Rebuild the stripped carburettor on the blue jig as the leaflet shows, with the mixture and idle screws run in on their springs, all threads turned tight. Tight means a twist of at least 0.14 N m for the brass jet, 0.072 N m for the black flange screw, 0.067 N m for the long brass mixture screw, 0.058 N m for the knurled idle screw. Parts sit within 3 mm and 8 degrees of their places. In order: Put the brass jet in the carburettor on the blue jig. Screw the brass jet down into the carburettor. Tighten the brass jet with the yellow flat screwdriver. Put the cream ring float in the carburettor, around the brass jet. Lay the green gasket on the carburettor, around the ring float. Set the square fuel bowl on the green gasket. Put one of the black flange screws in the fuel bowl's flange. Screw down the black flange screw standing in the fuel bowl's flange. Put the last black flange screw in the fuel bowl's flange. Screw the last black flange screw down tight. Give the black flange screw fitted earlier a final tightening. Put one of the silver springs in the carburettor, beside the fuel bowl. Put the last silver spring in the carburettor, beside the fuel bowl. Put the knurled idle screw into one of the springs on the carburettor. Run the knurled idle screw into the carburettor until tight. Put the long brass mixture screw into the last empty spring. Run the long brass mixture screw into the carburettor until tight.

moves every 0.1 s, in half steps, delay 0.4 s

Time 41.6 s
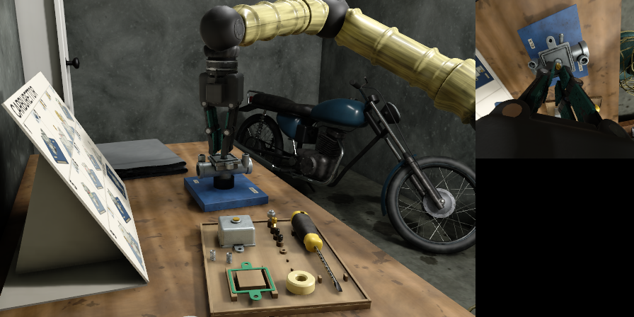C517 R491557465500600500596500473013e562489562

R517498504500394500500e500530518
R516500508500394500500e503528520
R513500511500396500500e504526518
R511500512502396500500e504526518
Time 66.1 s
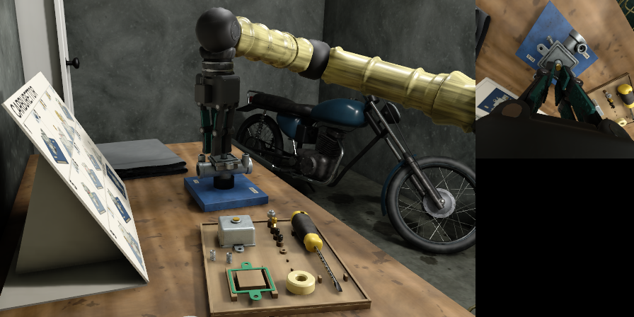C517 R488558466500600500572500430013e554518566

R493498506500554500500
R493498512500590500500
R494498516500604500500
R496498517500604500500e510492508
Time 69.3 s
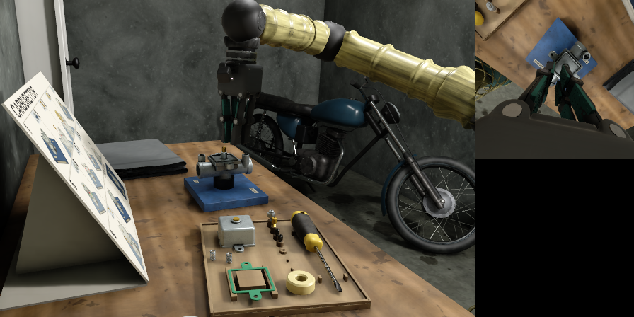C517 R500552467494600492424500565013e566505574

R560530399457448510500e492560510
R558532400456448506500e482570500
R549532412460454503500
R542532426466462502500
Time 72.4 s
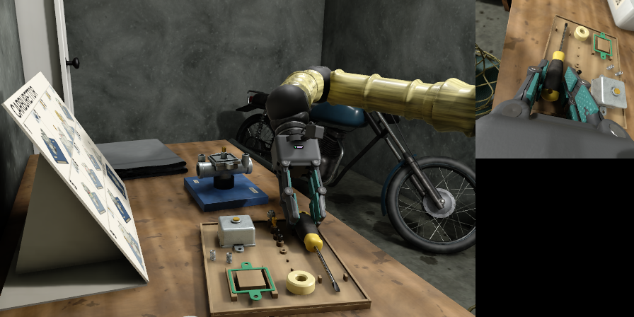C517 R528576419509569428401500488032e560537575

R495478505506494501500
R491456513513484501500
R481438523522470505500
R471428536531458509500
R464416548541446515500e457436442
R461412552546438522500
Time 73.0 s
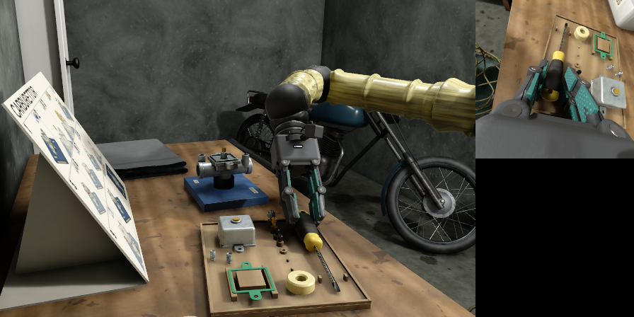C517 R528574420510570430401500486032e559536575

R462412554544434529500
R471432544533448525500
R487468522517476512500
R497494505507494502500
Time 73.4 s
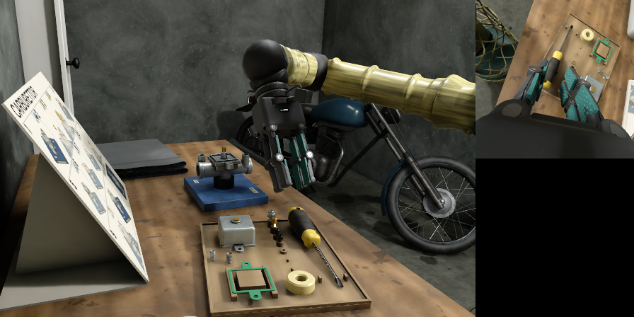C517 R522559427522584451409499458026e553525567

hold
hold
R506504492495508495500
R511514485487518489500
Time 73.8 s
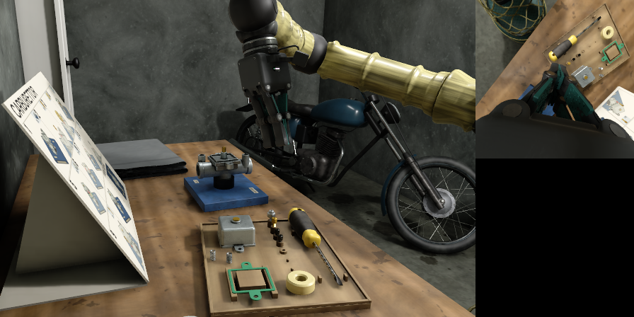C517 R516546436520595478429499429000e549513558

R517528477480530484500
R524538472475538481540
R529548466469544481540
R530554464465548482540
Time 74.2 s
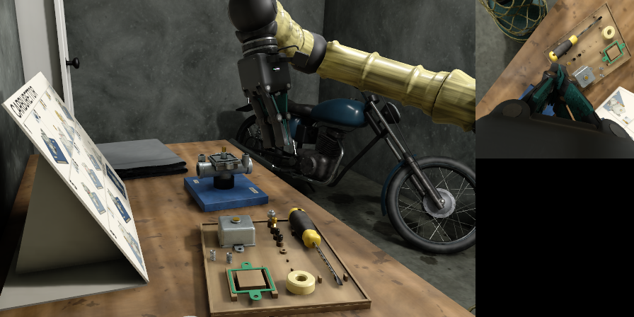C517 R517546435521595477428500430000e549513558

R529554468466544486523
R525546474469536489500
R520538479476528493500
R513530485483520496500
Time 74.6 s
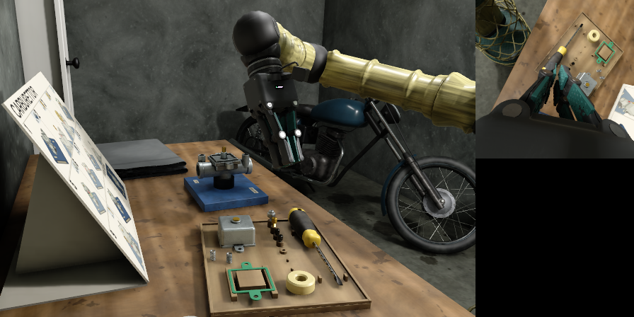C517 R521554429524586455412499452019e553522565

R508518492491512498500
R503506497
hold
hold
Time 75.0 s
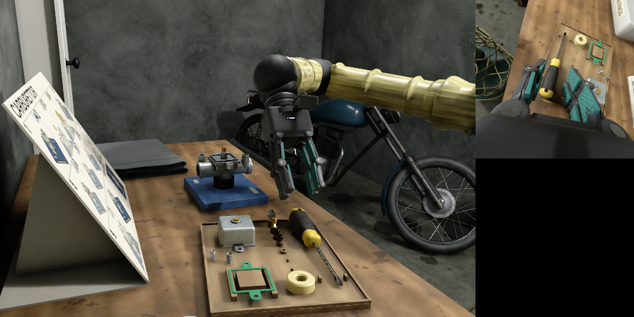C517 R527565423515572433402500478042e560532575

R500514498
R500528498
R498534499
R498530500e501522504
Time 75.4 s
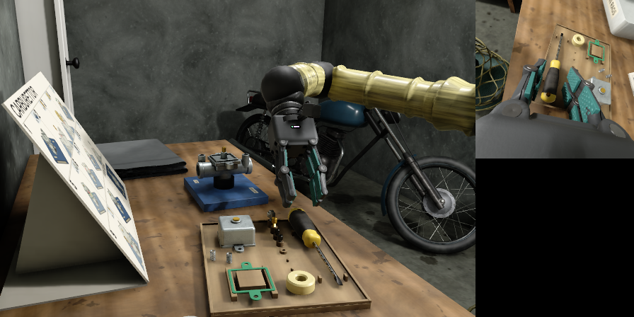C517 R528567422512570429401500483042e561533576

R500522500
R502514500
R501506498
R500502500
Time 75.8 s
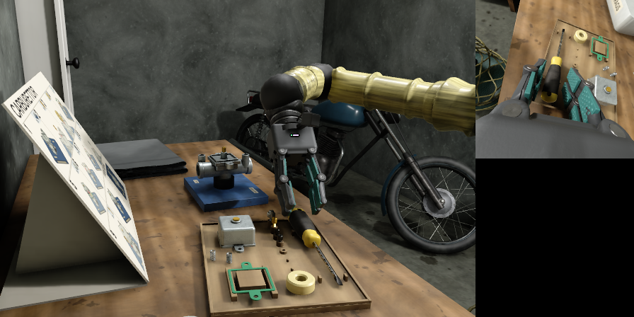C517 R528572422512570429401500483042e561535576

R500500500
R500500500500500500460
R500500498500500500460
R500500498500500500460
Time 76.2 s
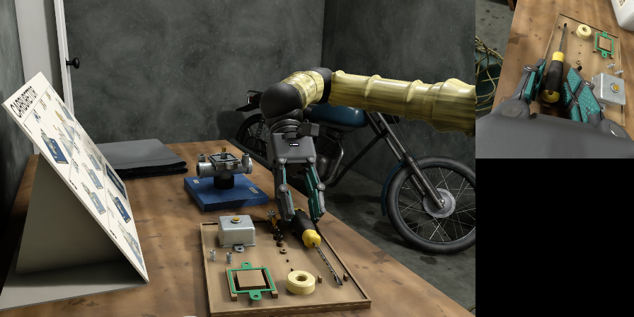C517 R528575422512570429401500483042e561538577

R502498500500500500467
hold
hold
R500500498
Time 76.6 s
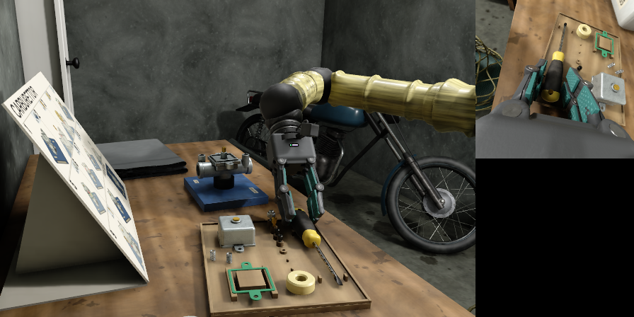C517 R528575422512570429401500483038e561538577

hold
hold
hold
hold
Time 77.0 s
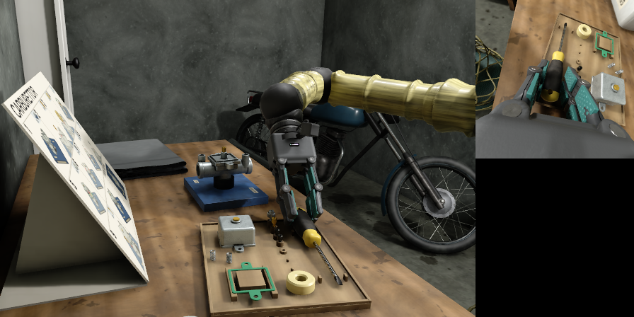C517 R528575422512570429401500483032e561538577

R497478505502496501500
R492454510509488502500
R480436521522472507500
R473428533533458511500
R467418543541446515500
R464412548544438522500
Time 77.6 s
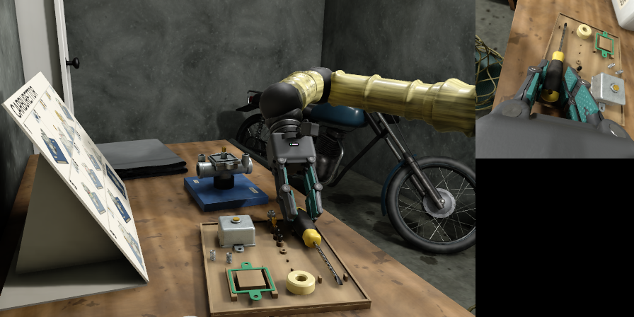C517 R528575422512570429401500483032e561537576

R463414550542436529500
R465416550539436534500
R465418553536436539500e488436460
R466420555533434544500
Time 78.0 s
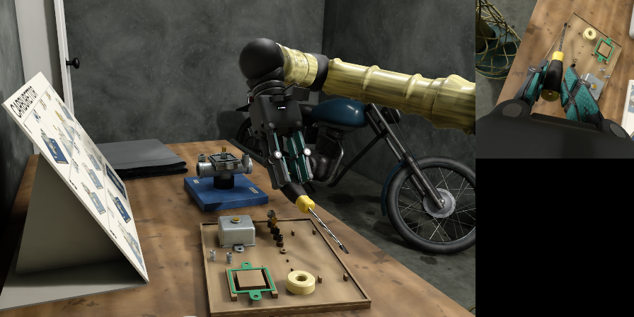C517 R522559430524584452411499455032e554525568

R468422557526434547500
R470422556520436549500
R469426559514436550500
R467428561508436552500
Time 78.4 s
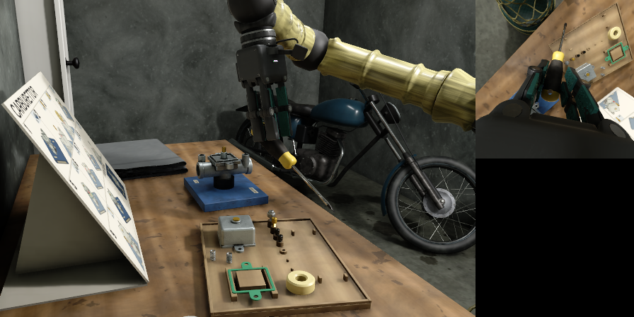C517 R514541441515598488442499419032e549509557

R468430565500436551500
R470434565496438550500e572542588
R473444558492444545500e569552580
R474456547490452537500
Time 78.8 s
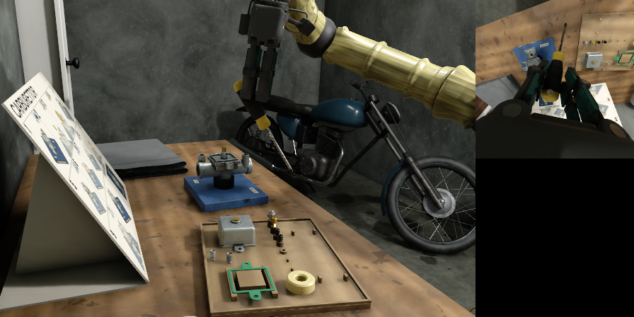C517 R507524453482598502487499401032e556502562

R482474535490464527500
R488494526492476518500
R493516512494486510500
R499528502
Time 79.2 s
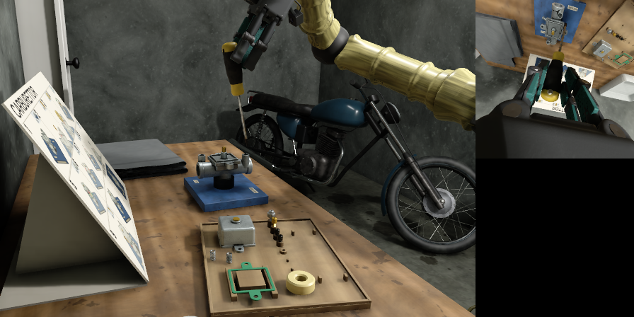C517 R501512465453587486528500404032e570509579

R500522498
hold
hold
hold
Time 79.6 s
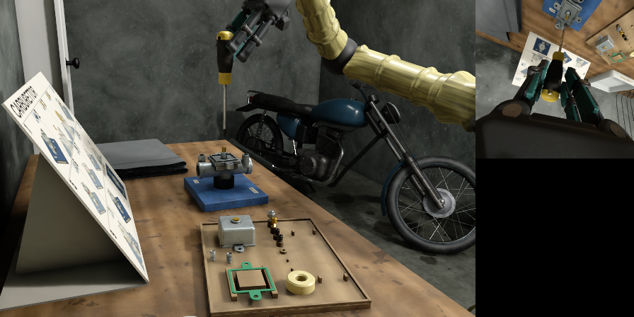C517 R497509473444576467551501414032e579517588

hold
hold
R501498498
hold
hold
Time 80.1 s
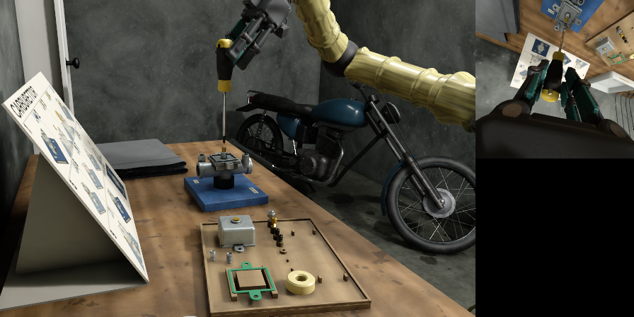C517 R497512473444576467551500414032e580518589

hold
R501502498
R501506498502500501500
R502508500
R502508500
R500508500
R500506498
hold
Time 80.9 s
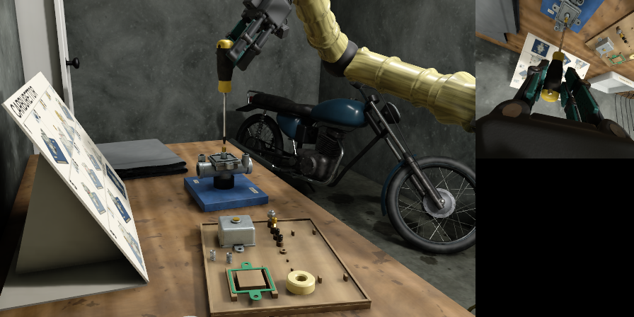C517 R497512472444576467551501414032e580518589

hold
hold
R500500500
R500496500498502500500
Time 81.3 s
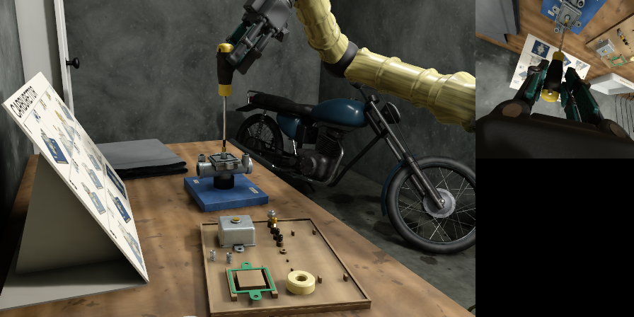C517 R497514473443576468551502414032e580518589

R501496498500508500500
R503496495500514500500
R503498495500516500500
R503500495500514500500
R501500498500508500500
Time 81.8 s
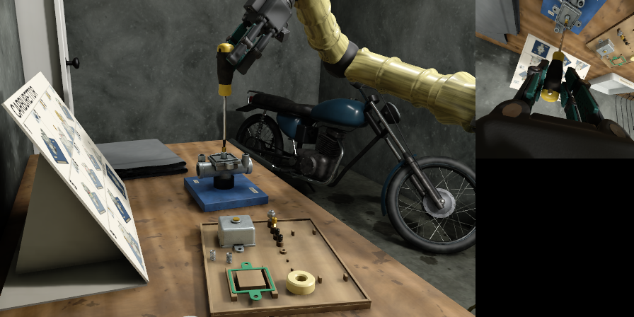C517 R497514473443576468551501414032e581518589

hold
hold
hold
hold
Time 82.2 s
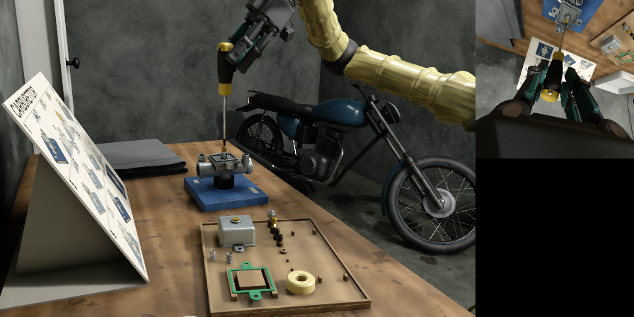C517 R497513472440576473542501409032e579516588

R501502498
hold
R500504500
R500504500500502500500
R500504498500506500500
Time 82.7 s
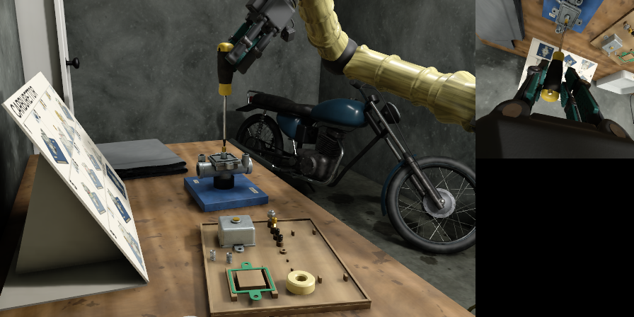C517 R497514472440576475540501408032e579516588

R499504496500512500500e488502493
R499504496500514500500
R499504496500514500500
R501504496500514500500
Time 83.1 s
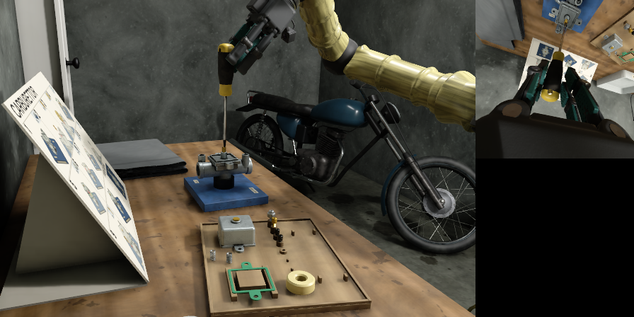C517 R498514472439575475539501408032e579516588

R501504494502514500500
R499504494502514500500
R499504496500514500500
R500504498500514500500
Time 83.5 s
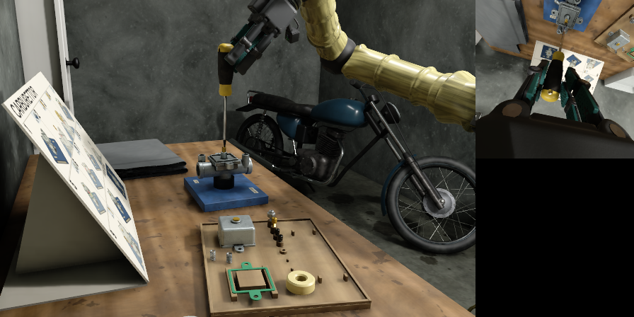C517 R498514472437575481530501405032e577516586

R501504496500514500500
R501504494500514500500
R499504494500512500500
R497504497500508498500
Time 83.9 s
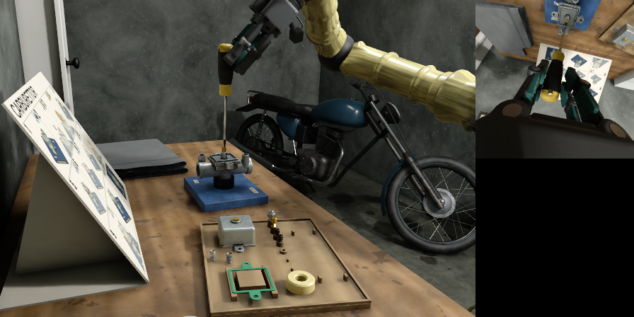C517 R498514471435575488520501402032e575513584

hold
R500504498
hold
hold
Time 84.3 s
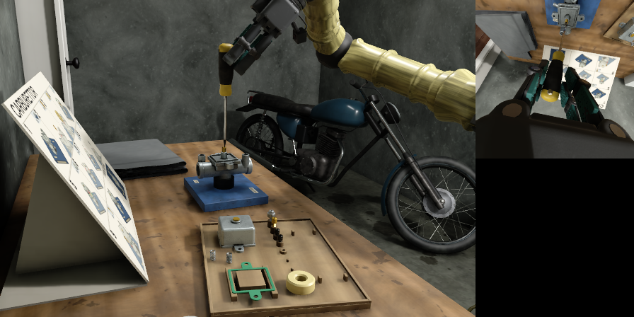C517 R498514470434575494510502401032e573511581

R500500498
R500496498500498500500
R500496500500490500500
R500496502500478500500
R499498506500470500500
R498500507500468500500
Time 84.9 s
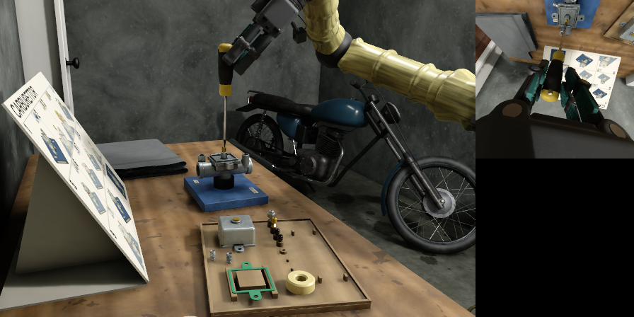C517 R498514470434575495510501400032e572510581

R499500504500472500500e517526521
R499498502500476500500
hold
R500500500500496500500
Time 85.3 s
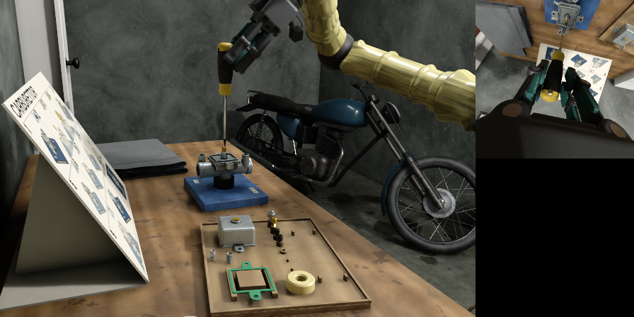C517 R498513471436576488521502402032e575513584

hold
hold
hold
R500500498500500502500
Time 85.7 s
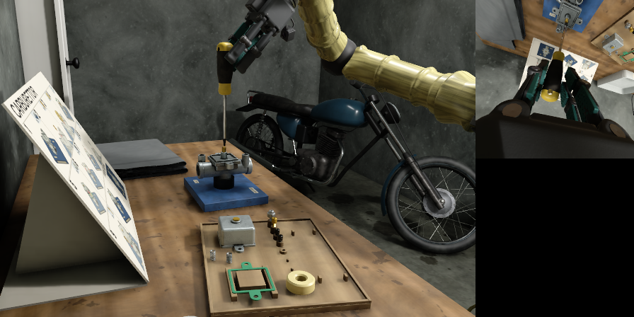C517 R497513472440576475540501408032e578517587

hold
R501502498
R501504498
R502504500500502500500
R500502498500506500500
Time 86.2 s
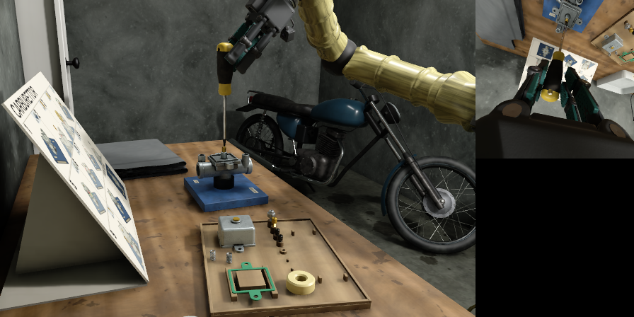C517 R497514472439575475540502408032e578517587

R501500498500510500500
R501500496500514500500
R501500496500514500500
R501500496500514500500
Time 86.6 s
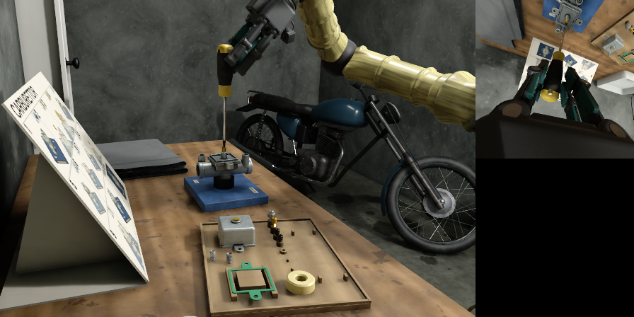C517 R497514472439575475540502408032e578517587

R501500496500514500500
R501500496500514500500
R501500496500514500500
R501500496498514500500
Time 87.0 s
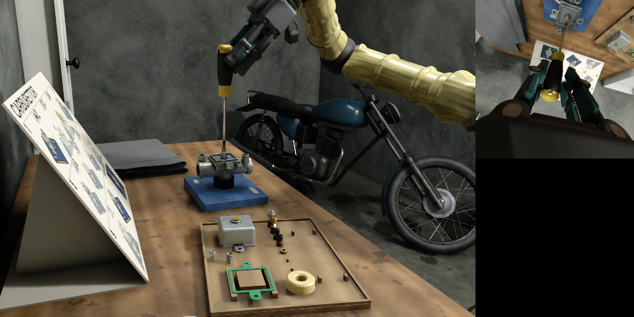C517 R497514471437575481531502405032e577515586

R501500496498514500500
R501500496500514500500
R499500496500514498500
R500500498498510499500
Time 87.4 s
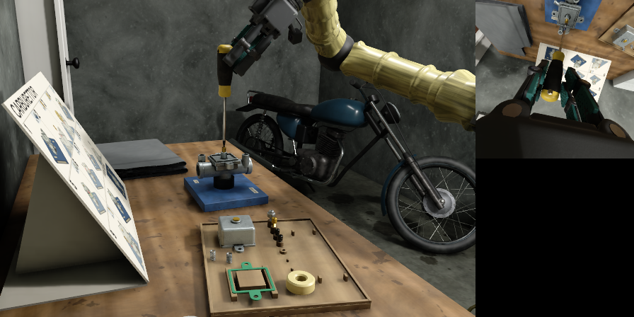C517 R497514471435575488521502402032e575513584

R500500498498504500500
hold
hold
R501500496500508500500
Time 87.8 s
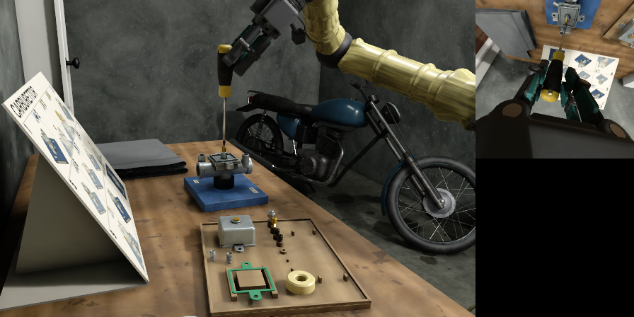C517 R497514470434575494511502401032e572510581

R501500496498516500500e484496485
R501500496498518500500
R499502496498516500500
R500502498498510500500
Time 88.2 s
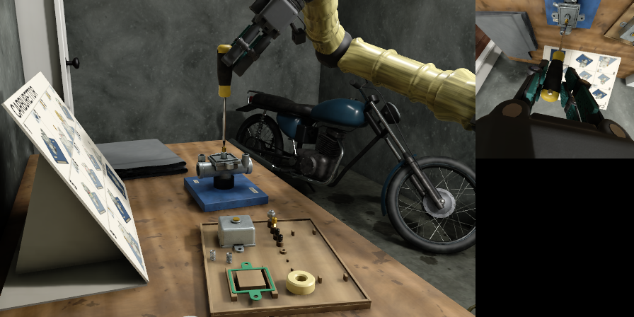C517 R497514470434575495510502401032e572510581

hold
hold
R500502498498508499500
R499502496498512499500
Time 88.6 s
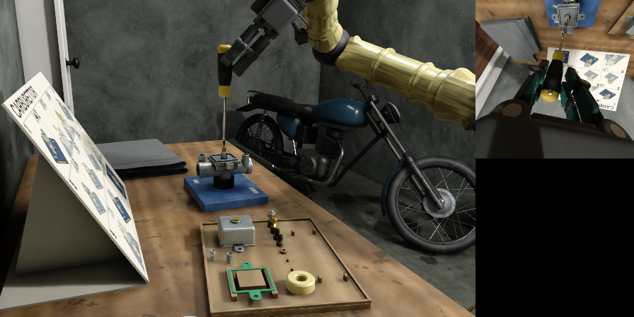C517 R497514469434575502499502400032e569508578

hold
R500502500498508500500
hold
hold
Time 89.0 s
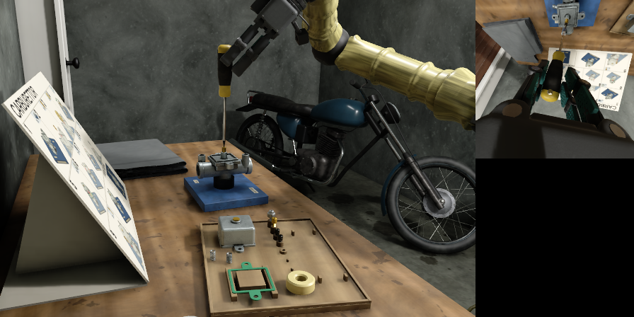C517 R497514469434575503498502400032e568508577

R500500500500498498500
R500498502500492498500
R500496502500490498500
R500494502500490500500
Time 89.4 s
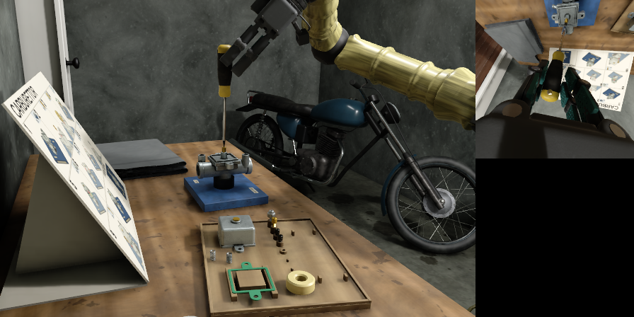C517 R497514469434575504496502400032e568508577

R502492500500492500500
R502492500500494500500
R500490500500494500500
R500488500
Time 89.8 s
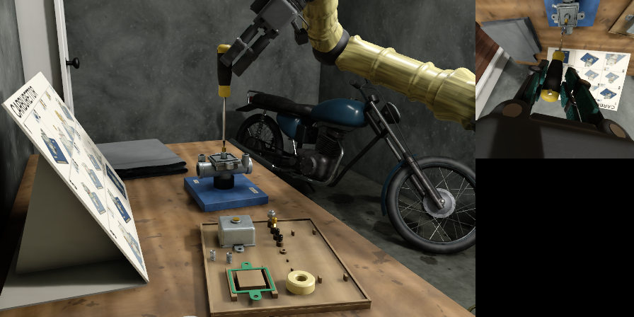C517 R497514470434575501500501400032e569508578

R500490500
hold
hold
hold
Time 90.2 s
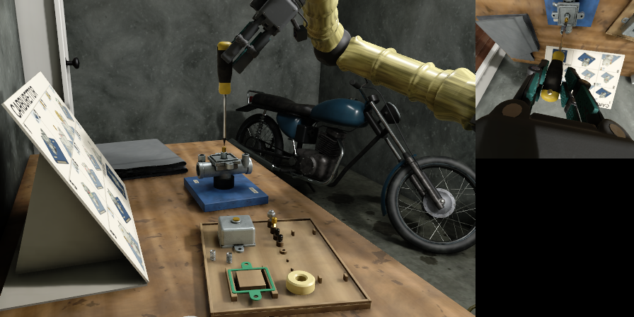C517 R497513470434575498505502400032e571509579

R507504486500510492500
R514514472500520482500
R520528454499530469500
R526542444497538460500e453446431
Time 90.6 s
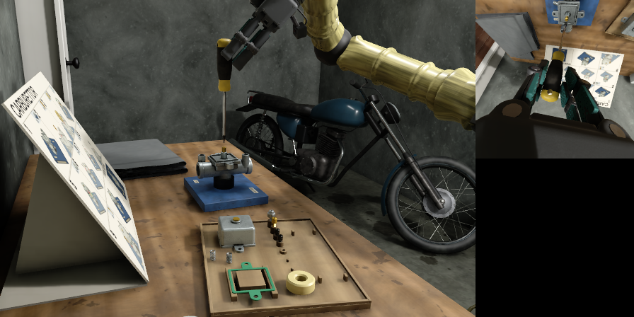C517 R497512470434575497506501400032e571508579

R530556437491548453500e470418427
R535564432486554448500e477424431
R537568430477556448500e466472444
R535574432471556449500
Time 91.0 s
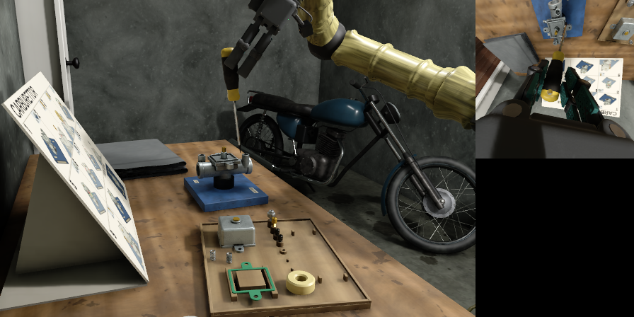C517 R501516463448585506489501401032e564504572

R536580434466556451500
R540580433460556454500
R540580435456556461500
R540582437451556466500
